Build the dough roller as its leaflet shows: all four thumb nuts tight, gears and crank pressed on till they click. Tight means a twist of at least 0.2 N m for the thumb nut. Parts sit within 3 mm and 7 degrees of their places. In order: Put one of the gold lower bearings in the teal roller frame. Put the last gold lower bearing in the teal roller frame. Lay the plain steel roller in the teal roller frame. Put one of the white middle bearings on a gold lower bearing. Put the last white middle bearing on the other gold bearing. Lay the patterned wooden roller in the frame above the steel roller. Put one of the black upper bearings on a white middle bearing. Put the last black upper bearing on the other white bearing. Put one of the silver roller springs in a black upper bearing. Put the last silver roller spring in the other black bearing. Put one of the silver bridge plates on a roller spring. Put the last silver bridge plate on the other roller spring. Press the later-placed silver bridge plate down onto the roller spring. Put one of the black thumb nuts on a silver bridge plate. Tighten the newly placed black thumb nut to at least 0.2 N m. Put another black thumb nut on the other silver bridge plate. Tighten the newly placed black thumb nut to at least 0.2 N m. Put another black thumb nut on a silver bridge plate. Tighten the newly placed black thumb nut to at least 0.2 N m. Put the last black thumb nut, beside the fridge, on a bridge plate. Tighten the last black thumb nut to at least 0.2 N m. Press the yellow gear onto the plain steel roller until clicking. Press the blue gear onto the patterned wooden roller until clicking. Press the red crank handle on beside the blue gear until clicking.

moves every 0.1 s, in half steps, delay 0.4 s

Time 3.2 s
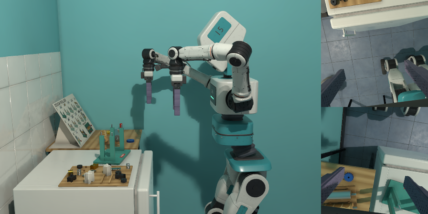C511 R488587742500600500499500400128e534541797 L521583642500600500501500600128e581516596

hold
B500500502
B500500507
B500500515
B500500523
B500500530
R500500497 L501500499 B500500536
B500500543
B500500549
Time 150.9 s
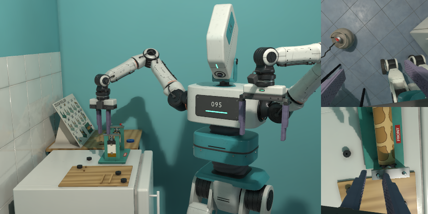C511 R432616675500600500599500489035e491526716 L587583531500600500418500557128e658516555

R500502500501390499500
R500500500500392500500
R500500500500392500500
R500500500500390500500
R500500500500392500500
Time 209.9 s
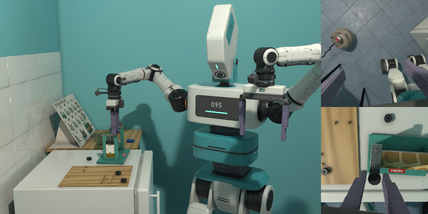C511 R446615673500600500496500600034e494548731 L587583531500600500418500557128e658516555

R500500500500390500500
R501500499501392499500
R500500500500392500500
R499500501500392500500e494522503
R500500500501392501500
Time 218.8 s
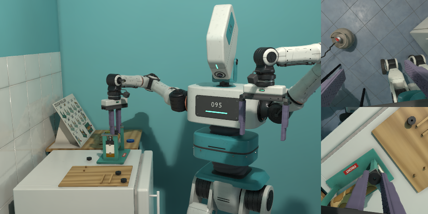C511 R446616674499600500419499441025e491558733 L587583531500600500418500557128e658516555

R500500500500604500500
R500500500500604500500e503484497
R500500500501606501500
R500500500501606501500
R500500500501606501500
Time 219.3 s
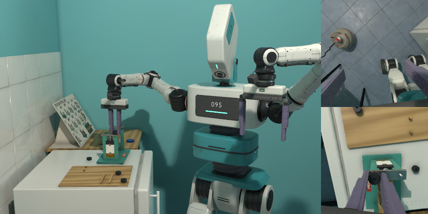C511 R446616674499600501412499547025e492553732 L587583531500600500418500557128e658516555

R500500500501606501500e504482496
R499500501501606501500
R499500501501604501500
R499500501501604501500
R499500501501598501514
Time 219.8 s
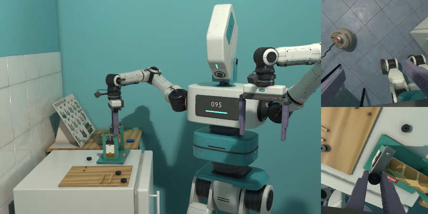C511 R446616674500600501493499600025e493547731 L587583531500600500418500557128e658516555

R499500501501562501509e504488496
hold
hold
hold
R501500499500500500500
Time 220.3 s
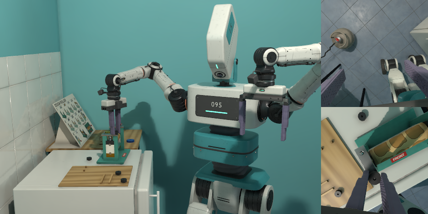C511 R446616673501600501576499565025e495541729 L587583531500600500418500557128e658516555

R501500499
hold
hold
R500500500500464500500
R499500501500430500500
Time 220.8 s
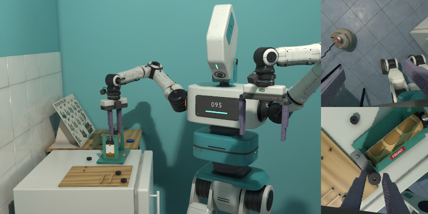C511 R446616674501600501579499562034e495541729 L587583531500600500418500557128e658516555

R499500501500420500500
R499500501500424500466
R500502500500452500500
hold
R500500500
hold
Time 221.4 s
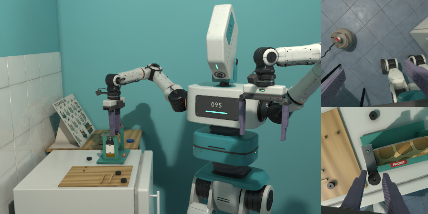C511 R446616674500600501534499594034e494545730 L587583531500600500418500557128e658516555

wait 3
R501500501501546501500e500492497
R501500501500592500500
R500500500500598500500
R500500500500588500500
R500500500500576500500e503482492
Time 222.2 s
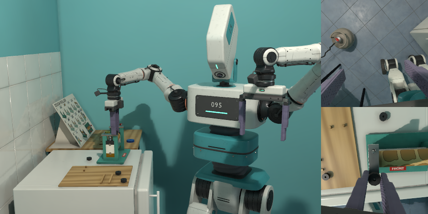C511 R446616674500600501532499595025e494545730 L587583531500600500418500557128e658516555

R500500500500564500500
R500500500500552500500
R499500499500540500500
R499500499500524500500
hold
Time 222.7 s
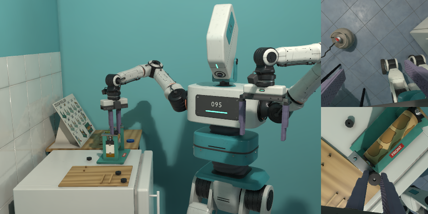C511 R446616674500600500591500541025e496539728 L587583531500600500418500557128e658516555

hold
R499500499500504500514
R499500499500504500509
hold
hold
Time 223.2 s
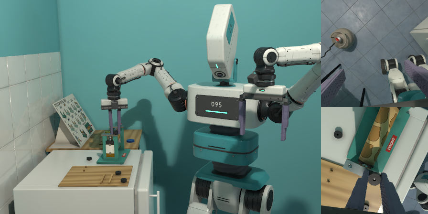C511 R446616674500600500598499519025e496537727 L587583531500600500418500557128e658516555

hold
hold
hold
hold
R501474499500498500500
R503450494500492500500
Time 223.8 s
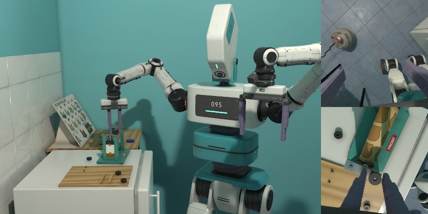C511 R446616674500600500598500518034e496537727 L587583531500600500418500557128e658516555

R505456473500466500500e483510497
R508480449500438500508
R508512435500424500500
R510538431500418500500
R511548430500416500500
R511550430500414500500
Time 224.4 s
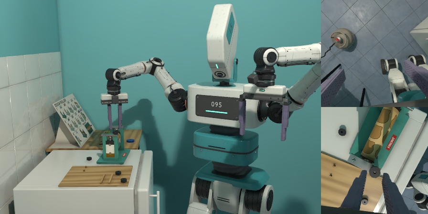C511 R447608669500600500594500535034e493538727 L587583531500600500418500557128e658516555

R511550430499414499500
R511550430499416499500e432566462
R511548430497416500500e435576456
R511550430499418501500
R511556435499422501500
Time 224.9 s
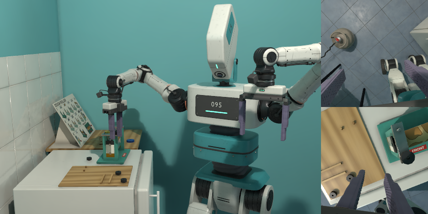C511 R450619650500600501539499592042e474550719 L587583531500600500418500557128e658516555

R511562444500432500500
R506558465500458500500
R502550485497484500500
R500530497497496500500
R500512500
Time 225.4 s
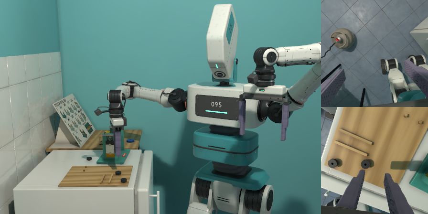C511 R453633632500600501463499593042e459573705 L587583531500600500418500557128e658516555

hold
hold
hold
R499518501
R499538501500502500500
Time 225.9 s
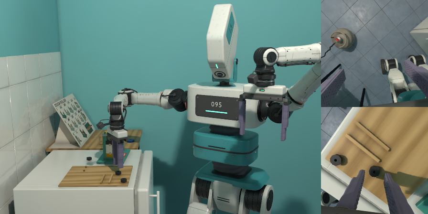C511 R453643628500600500451500587042e458575703 L587583531500600500418500557128e658516555

R499544501
R499538499
R500522500
R500506500
hold
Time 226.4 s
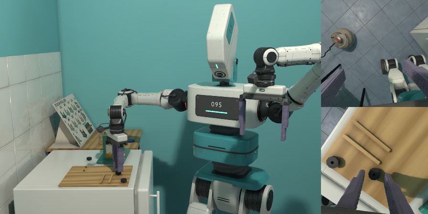C511 R453649628500600500452500588042e458576703 L587583531500600500418500557128e658516555

R500500500501500501460
R500500500501500501460
R500500500500500500460
hold
R500500500
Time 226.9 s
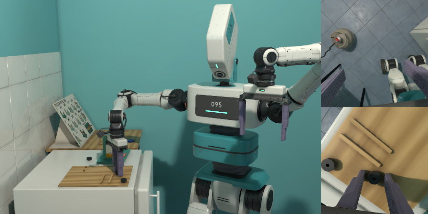C511 R453652628500600500452500588042e458577703 L587583531500600500418500557128e658516555

hold
R500500500500500500464
hold
hold
hold
hold
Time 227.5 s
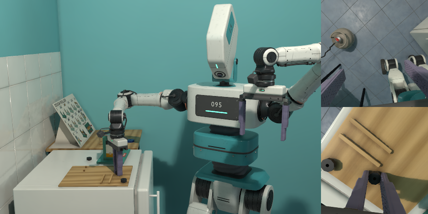C511 R453652628500600500452500588025e458577703 L587583531500600500418500557128e658516555

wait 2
R500476500
R500450500
R500428500
R500416500500500500500
R500426500
R501448501
R500474500
hold
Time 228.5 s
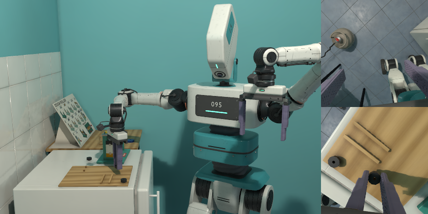C511 R453640628499600500452500588025e458575703 L587583531500600500418500557128e658516555

hold
hold
hold
R500472500
R500442503500496500500
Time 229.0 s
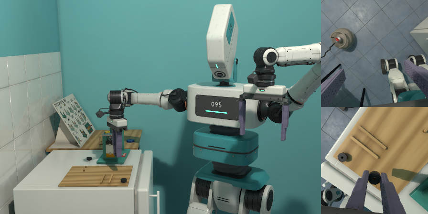C511 R453630628500600500452500588025e458575702 L587583531500600500418500557128e658516555

R498418521500482500500
R491410544500466500500
R486432570501444499500e541428562
R482462593501424499500e574406589
R482480601500416500500e594416593
R480488603500416500500
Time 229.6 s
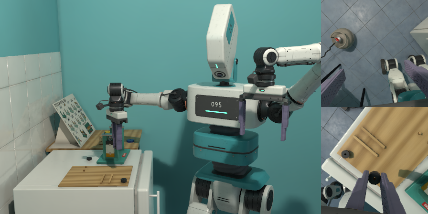C511 R452616631499600500443500582025e458572704 L587583531500600500418500557128e658516555

R479492604501414501500
R478490605501412501500
R479490607503410500500
R480490608503410500500
R479490607503410500500e550520530
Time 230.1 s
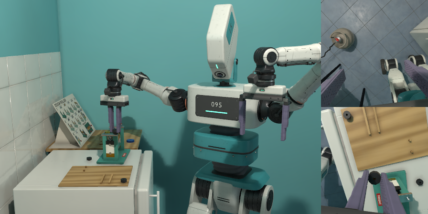C511 R447608657500600499403500524025e482554726 L587583531500600500418500557128e658516555

R479490607503410500500e542524524
R477490608504410502500e536520518
R479492607504410502500
R479498604503412500500e529492508
R481506600503416500500e528478504
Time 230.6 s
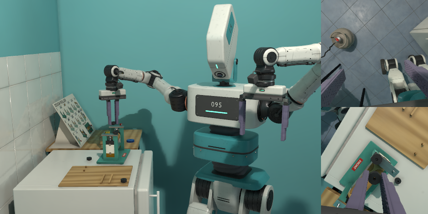C511 R442605684500600498413499450025e496556735 L587583531500600500418500557128e658516555

R486522567504442502500
R492540529503474503500
R494534508501490501500
R499516501
hold
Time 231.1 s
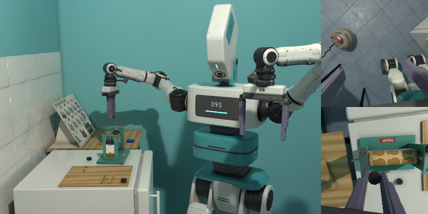C511 R436605715500600498484498401025e506557738 L587583531500600500418500557128e658516555

hold
hold
hold
hold
R499500499
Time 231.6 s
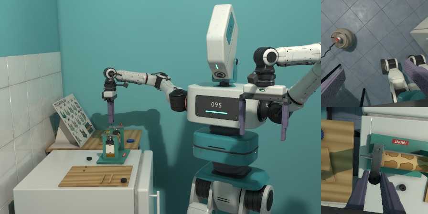C511 R436611717499600499491499400025e506559739 L587583531500600500418500557128e658516555

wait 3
R500504500
R500508500
R501510501503500500500
R501510501
R500512500
R500512500
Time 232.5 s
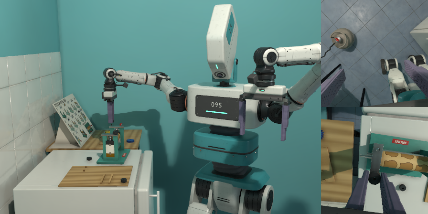C511 R435612717500600499491499400025e506559739 L587583531500600500418500557128e658516555

R500508500
hold
hold
R500502500500508500500
R500502500500548500500
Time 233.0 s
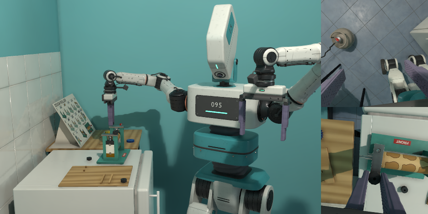C511 R436615717500600500491500400025e507559739 L587583531500600500418500557128e658516555

R500502500500590500500
R500502500500608500500e501488499
R500502500500612500500
R500502500500612500500
R500502500500612500500e502484496
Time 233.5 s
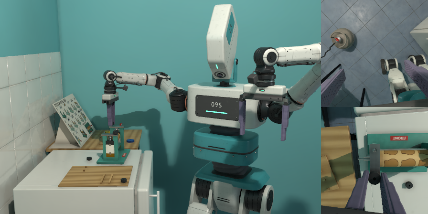C511 R436615717500600500457500410025e507557739 L587583531500600500418500557128e658516555

R500502500500612500500
R499502499499612501500
R499502499500610500500
R499502499500610500500e503480494
R499502499499612501500
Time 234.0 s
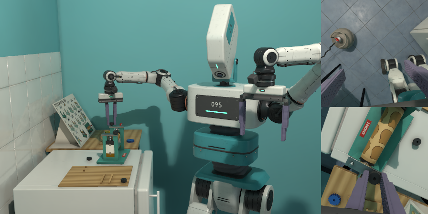C511 R436615717500600500401500484025e507554738 L587583531500600500418500557128e658516555

R499502499500612500500
R499502499500612500500e505478493
R499502499500612500500
R499502499500610500500
R499502499500612500500
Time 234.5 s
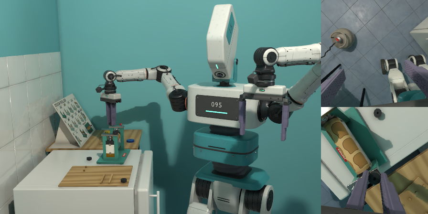C511 R436615717501600500447500585025e508546736 L587583531500600500418500557128e658516555

R499502499500612500500e502472487
R499502499500612500500
R499502499500610500500
R499502499500610500500
R500502500500612500500e499468479
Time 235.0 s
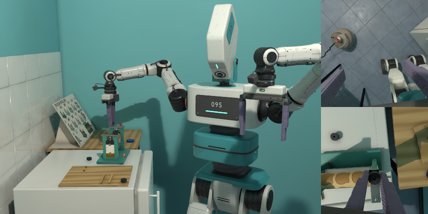C511 R436615717500600500549500587025e509538732 L587583531500600500418500557128e658516555

R500502500500612500500
R500502500500612500500
R499502499500612500500e493464471
R499502499500610500500
R500502500500602500515
